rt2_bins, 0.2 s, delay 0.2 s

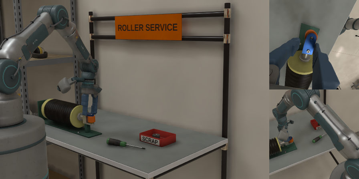R 636 13 119, -14 5 -99, -92 36 15, 44. Base. Camera -959 -972 573, 90 40 -18, 40 -92 -2

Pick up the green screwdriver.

0 128 128 128 128 128 128 131 128 128 128
